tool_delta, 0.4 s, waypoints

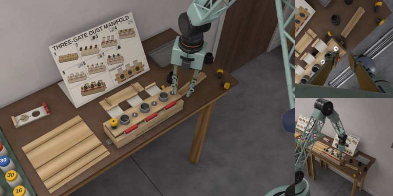R 163 976 867, -2 100 -1, 96 1 -27, 41. Camera 1117, 1 77 64, 100 -1 0

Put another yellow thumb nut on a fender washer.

R590590510499501447500
